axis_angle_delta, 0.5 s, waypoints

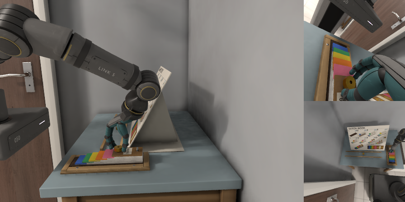R 450 -14 835, 0 0 -100, -78 62 0, 33, tips 13 17 104, 20 62 105, 5 62 105. Base. Camera 533 -649 1101, 3 98 -20, 100 -4 -3

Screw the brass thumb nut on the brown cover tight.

position: 0.0 -0.1 0.1; rotation: -0.10 -0.15 -0.98 0.1; gripper: 2.2; thumb: -0.1 0.2 0.0; index: 0.0 -0.9 0.0; middle: 0.0 -0.7 0.0
base: 0.0 -0.1 0.0
